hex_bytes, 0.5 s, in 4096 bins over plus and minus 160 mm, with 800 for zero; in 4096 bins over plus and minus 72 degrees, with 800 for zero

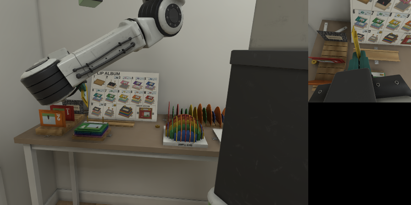R -356 184 942, 5 66 75, 97 -20 11, 7. Base. Camera 372, 1 25 97, 100 -4 0

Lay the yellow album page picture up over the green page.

41F9206756AF9AD38FFF9800800800
